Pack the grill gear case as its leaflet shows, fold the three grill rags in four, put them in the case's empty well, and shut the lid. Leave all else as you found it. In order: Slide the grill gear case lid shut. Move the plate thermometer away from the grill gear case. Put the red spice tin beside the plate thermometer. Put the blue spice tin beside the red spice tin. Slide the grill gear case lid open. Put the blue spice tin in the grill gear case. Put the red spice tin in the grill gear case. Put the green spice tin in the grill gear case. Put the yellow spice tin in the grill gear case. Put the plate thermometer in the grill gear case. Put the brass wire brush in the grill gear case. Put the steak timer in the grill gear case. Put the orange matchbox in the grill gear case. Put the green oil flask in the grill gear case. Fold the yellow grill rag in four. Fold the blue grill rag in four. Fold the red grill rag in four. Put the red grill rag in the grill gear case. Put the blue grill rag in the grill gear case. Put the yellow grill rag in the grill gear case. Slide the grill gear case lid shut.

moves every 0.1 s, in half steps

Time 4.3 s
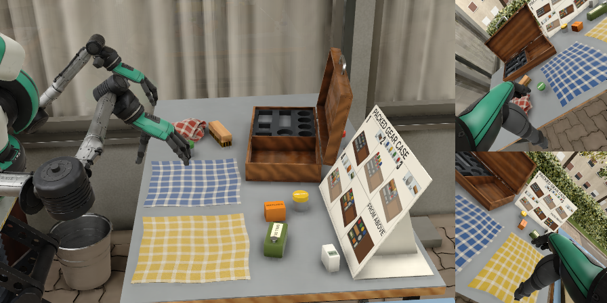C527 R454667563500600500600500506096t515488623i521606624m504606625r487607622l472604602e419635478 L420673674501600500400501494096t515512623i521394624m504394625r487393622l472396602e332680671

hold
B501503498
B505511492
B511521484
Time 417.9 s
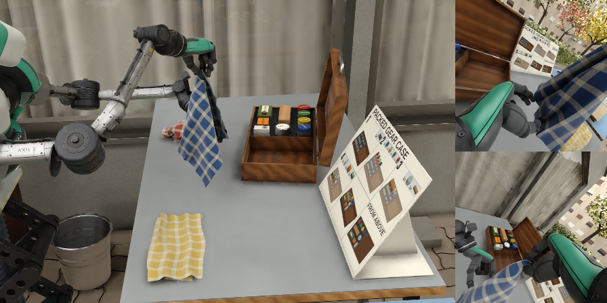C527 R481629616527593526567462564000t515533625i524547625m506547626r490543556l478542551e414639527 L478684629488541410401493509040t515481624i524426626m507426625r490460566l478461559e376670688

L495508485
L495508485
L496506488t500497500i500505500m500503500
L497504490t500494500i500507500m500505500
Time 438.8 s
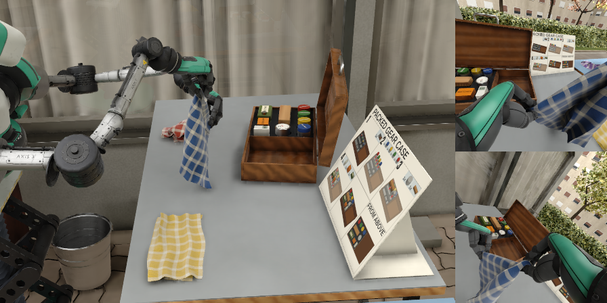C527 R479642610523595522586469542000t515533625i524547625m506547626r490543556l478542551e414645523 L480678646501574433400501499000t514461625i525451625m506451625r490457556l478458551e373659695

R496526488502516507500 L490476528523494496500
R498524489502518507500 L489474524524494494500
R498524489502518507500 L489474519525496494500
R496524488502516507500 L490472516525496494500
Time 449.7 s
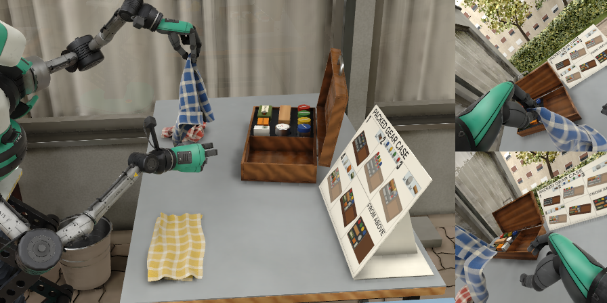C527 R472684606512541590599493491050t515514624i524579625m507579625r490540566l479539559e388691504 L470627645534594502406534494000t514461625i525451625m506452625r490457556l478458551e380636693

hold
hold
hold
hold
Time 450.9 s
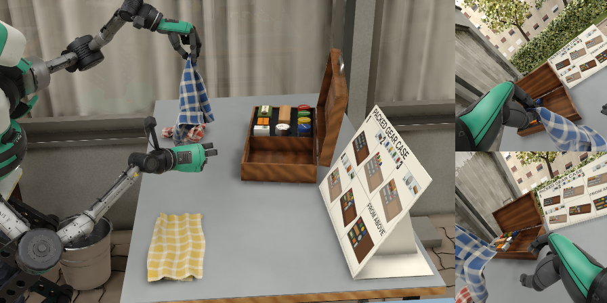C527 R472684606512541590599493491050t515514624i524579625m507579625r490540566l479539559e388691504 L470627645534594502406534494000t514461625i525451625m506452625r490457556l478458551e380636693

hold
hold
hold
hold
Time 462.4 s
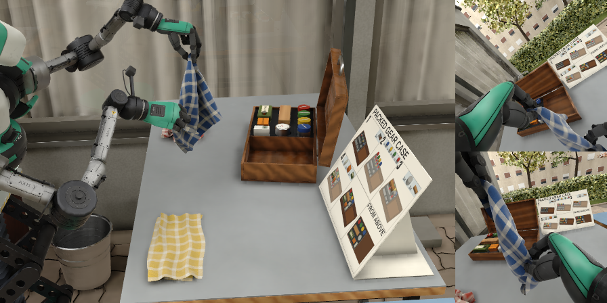C527 R461670630534565568593486467001t516537624i524553626m506554625r490540565l478539559e403677529 L470627645534594502406534494000t514461625i525451625m506452625r490457556l478458551e380636693

hold
hold
hold
hold
hold
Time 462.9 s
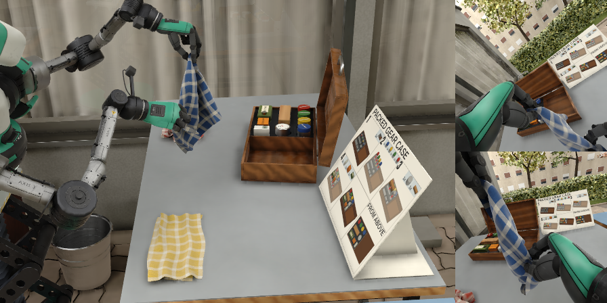C527 R460670630534565568593486467001t516537624i524553626m506554625r490540565l478539559e403677529 L470627645534594502406534494000t514461625i525451625m506452625r490457556l478458551e380636693

hold
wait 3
R500502500
R499508497
R499512497
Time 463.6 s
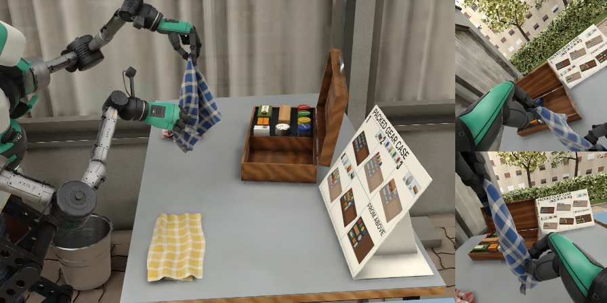C527 R460671629534565568593486467001t516537624i524553626m506554625r490540565l478539559e403678529 L470627645534594502406534494000t514461625i525451625m506452625r490457556l478458551e380636693

R499512497e501500492
R499510497
R497510497
R497512497
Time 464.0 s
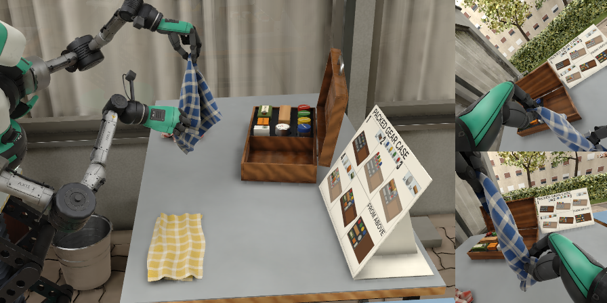C527 R460673629534565568593486467001t516537624i524553626m506554625r490540565l478539559e403678528 L470627645534594502406534494000t514461625i525451625m506452625r490457556l478458551e380636693

R497512497
R499512497
R499512497
R499512497
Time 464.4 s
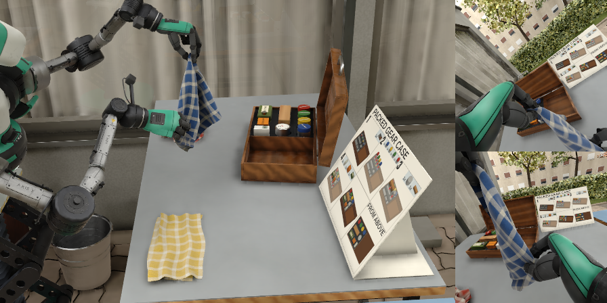C527 R460676628534565568593486467001t516537624i524553626m506554625r490540565l478539559e402679527 L470627645534594502406534494000t514461625i525451625m506452625r490457556l478458551e380636693

R499510497
R499512497
R499512497
R499510497
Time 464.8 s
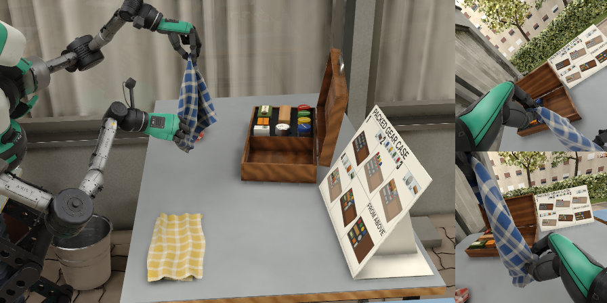C527 R460678628534565568593486467001t515537624i524553626m506554625r490540565l478539559e401681526 L470627645534594502406534494000t514461625i525451625m506452625r490457556l478458551e380636693

R499510497
R497512497
R497512497
R499512497
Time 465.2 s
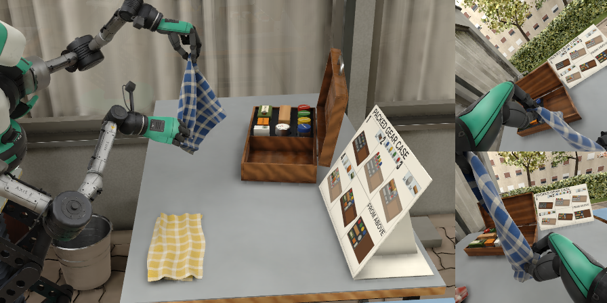C527 R459681627534565568593486467001t515537624i524553626m506554625r490540565l478539559e401682525 L470627645534594502406534494000t514461625i525451625m506452625r490457556l478458551e380636693

R499512497
R499512497
R499510497
R499510497
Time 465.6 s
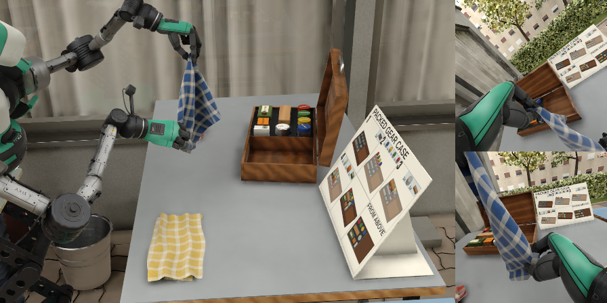C527 R459683627534565568593486467001t515537624i524553626m506553625r490540565l478539559e400683524 L470627645534594502406534494000t514461625i525451625m506452625r490457556l478458551e380636693

R497512497
R497512497
R499512497
R499510497e500500494
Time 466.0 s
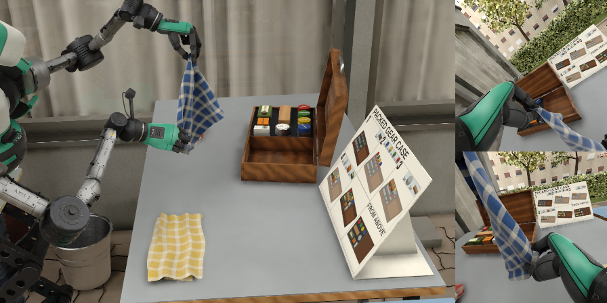C527 R459685626534565568593486467001t515537624i524553626m506553625r490540565l478539559e399684523 L470627645534594502406534494000t514461625i525451625m506452625r490457556l478458551e380636693

R499512497e500500494
R499510497
R499512497
R497512497
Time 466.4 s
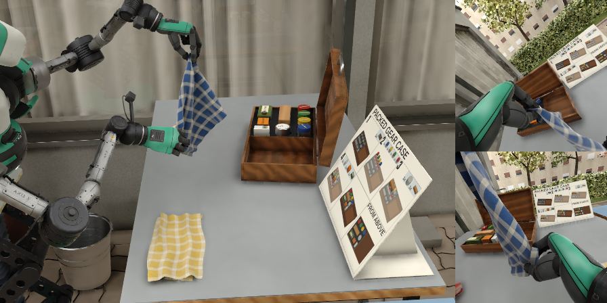C527 R459688626534565568593486467001t515537624i524554626m506553625r490540565l478539559e399684522 L470627645534594502406534494000t514461625i525451625m506452625r490457556l478458551e380636693

R497512497
R499512497
R499510497
R499508497
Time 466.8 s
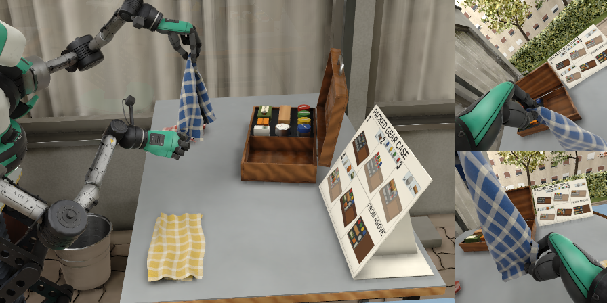C527 R458690625534565568593486467001t515537624i524553626m506553625r490540565l478539559e398686522 L470627645534594502406534494000t514461625i525451625m506452625r490457556l478458551e380636693

hold
hold
hold
hold
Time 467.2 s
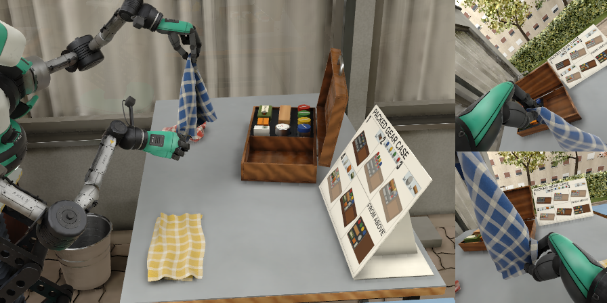C527 R458691625534565568593486467001t515537624i524553626m506553625r490540565l478539559e397686521 L470627645534594502406534494000t514462625i525451625m506452625r490457556l478458551e380636693

hold
hold
hold
hold
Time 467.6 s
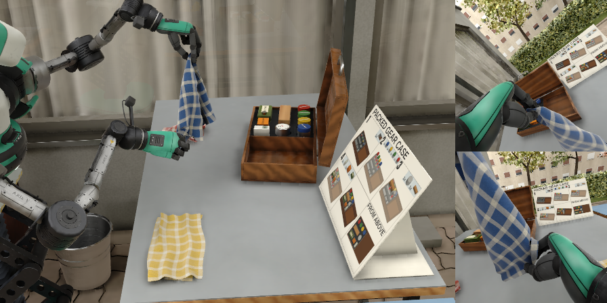C527 R458691625534565568593486467001t515537624i524553626m506553625r490540565l478539559e397686521 L470627645534594502406534494000t514462625i525451625m506452625r490457556l478458551e380636693

hold
hold
hold
hold
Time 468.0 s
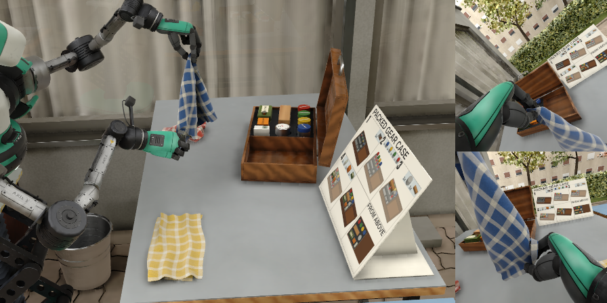C527 R458691625534565568593486467001t515537624i524553626m506553625r490540565l478539559e397686521 L470627645534594502406534494000t514462625i525451625m506452625r490457556l478458551e380636693

hold
hold
hold
hold
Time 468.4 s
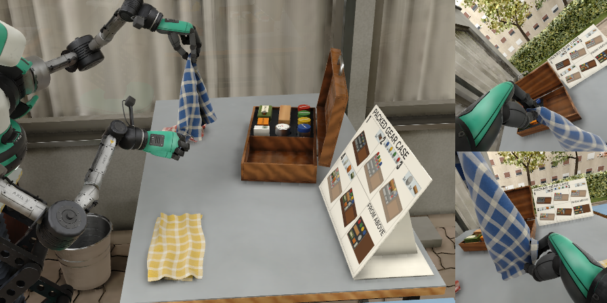C527 R458691625534565568593486467001t515537624i524553626m506553625r490540565l478539559e397686521 L470627645534594502406534494000t514462625i525451625m506452625r490457556l478458551e380636693

hold
hold
hold
hold
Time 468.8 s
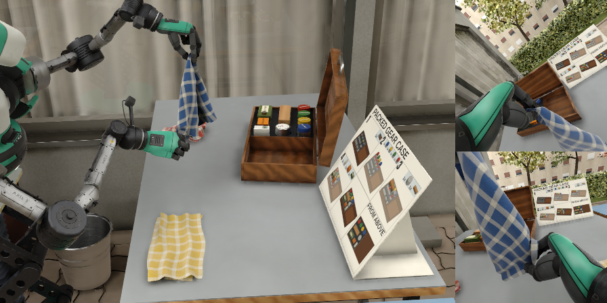C527 R458691625534565568593486467001t515537624i524553626m506553625r490540565l478539559e397686521 L470627645534594502406534494000t514462625i525451625m506452625r490457556l478458551e380636693

hold
hold
hold
hold
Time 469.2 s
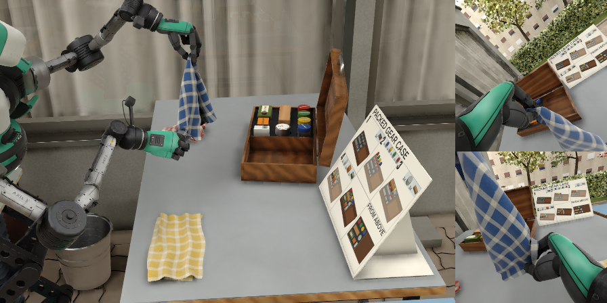C527 R458691625534565568593486467001t515537624i524553626m506553625r490540565l478539559e397686521 L470627645534594502406534494000t514462625i525451625m506452625r490457556l478458551e380636693

hold
hold
hold
hold
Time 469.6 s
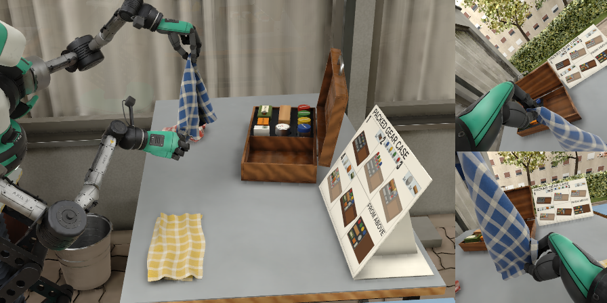C527 R458691625534565568593486467001t515537624i524553626m506553625r490540565l478539559e397686521 L470627645534594502406534494000t514462625i525451625m506452625r490457556l478458551e380636693

hold
hold
hold
hold
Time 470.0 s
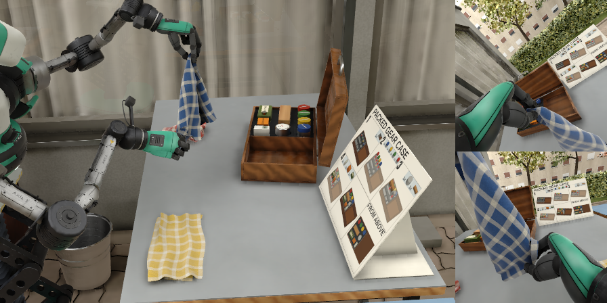C527 R458691625534565568593486467001t515537624i524553626m506553625r490540565l478539559e397686521 L470627645534594502406534494000t514462625i525451625m506452625r490457556l478458551e380636693

hold
hold
hold
hold
hold
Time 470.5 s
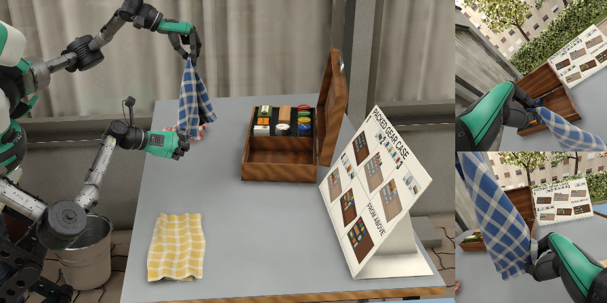C527 R458691625534565568593486467001t515537624i524553626m506553625r490540565l478539559e397686521 L470627645534594502406534494000t514462625i525451625m506452625r490457556l478458551e380636693

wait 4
Rl501500500
Rt500498500i500503500m500503500
Rt500492500i500510500m500510500r500500501
Rt500488500i500516500m500515500l500500501
Rt500489500i500514500m500513500
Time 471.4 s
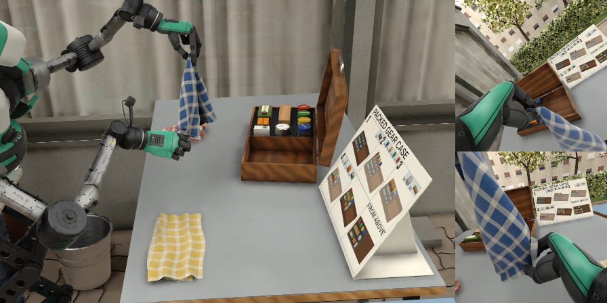C527 R458691625534565568593486467015t515531624i524561625m506562625r490540565l479539559e397686521 L470627645534594502406534494000t514462625i525451625m506452625r490457556l478458551e380636693

hold
hold
hold
hold
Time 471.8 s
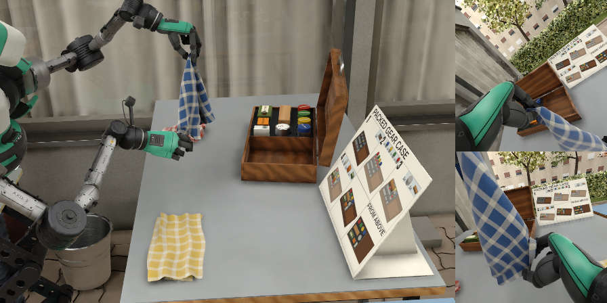C527 R458691625534565568593486467030t515525624i524569625m506569625r490540566l479539560e397686521 L470627645534594502406534494000t514462625i525451625m506452625r490457556l478458551e380636693

hold
hold
R500510496
R500520489
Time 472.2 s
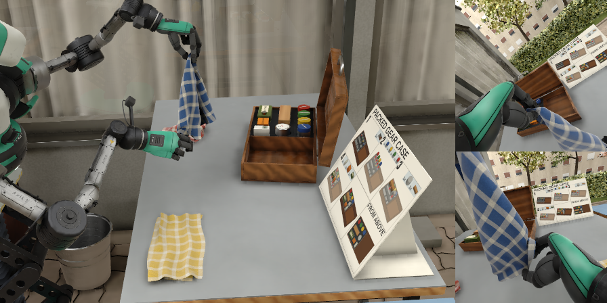C527 R458691625534565568593486467030t515524624i524569625m506569625r490540566l479539560e397686521 L470627645534594502406534494000t514462625i525451625m506452625r490457556l478458551e380636693

R501528485
R502526484502498501500t500499500i500501500m500501500
R503520480504494501500e494502470
R504510478506490502500t500497500i500502500m500502500e497496461
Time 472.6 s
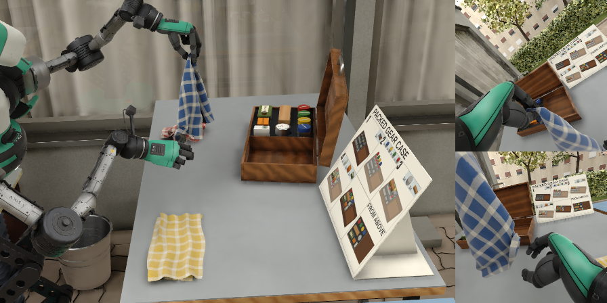C527 R459696622532564569594487468031t515524624i524570625m506570625r490540566l479539560e395688517 L470627645534594502406534494000t514461625i525451625m506452625r490457556l478458551e380636693

R506500477508486503500t500498500
R507492475509484503500t500497500i500503500m500503500
R506486477509484503500
R504486478509484505500t500497500i500503500m500503500
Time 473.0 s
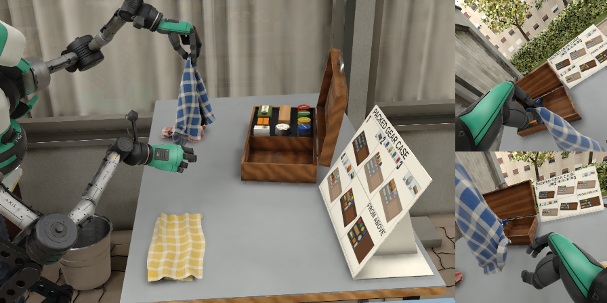C527 R460695617524561576597491477037t515521624i524573625m506573625r490540566l479539560e395686508 L470627645534594502406534494000t514461625i525451625m506452625r490457556l478458551e380636693

R506486479509484505500
R506486477509484503500t500497500i500502500m500502500
R506486477509482503500i500502500m500502500
R506486477509482503500t500497500i500502500m500502500
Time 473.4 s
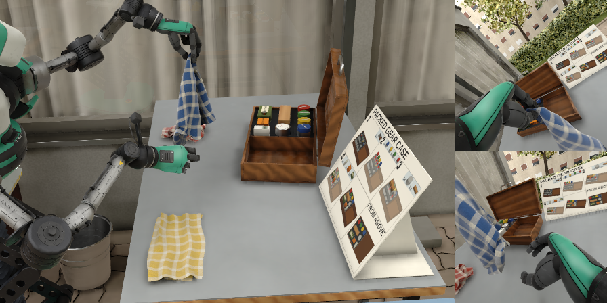C527 R460693613512556582599495488042t515518624i524575625m506575625r490540566l479539560e395683501 L470627645534594502406534494000t514461625i525451625m506452625r490457556l478458551e380636693

R506488479511484504500i500502500m500502500
R506488479511484504500t500498500i500502500m500502500
R506488479509484503500t500498500i500502500m500502500
R508488479508484503500t500498500i500502500m500502500
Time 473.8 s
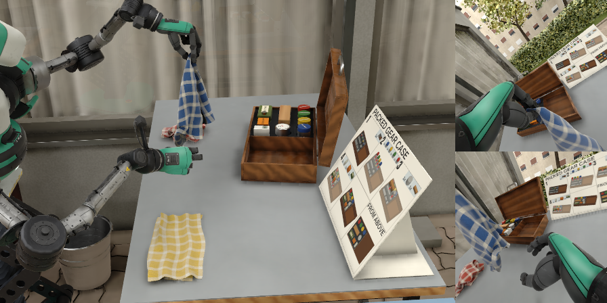C527 R461690609501550586600498500047t515516624i524578625m506578625r490540566l479539560e395678494 L470627645534594502406534494000t514461625i525451625m506452625r490457556l478458551e380636693

R506490483507488505500
R502492488505490504500
R500496494
R501498498
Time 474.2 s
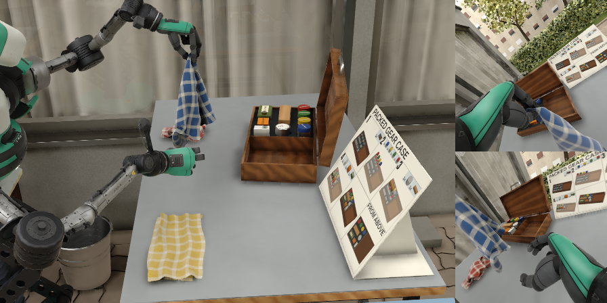C527 R462688606494547588600500507049t515515624i524579625m506579625r490540566l479539560e396673490 L470627645534594502406534494000t514461625i525451625m506452625r490457556l478458551e380636693

hold
hold
hold
hold
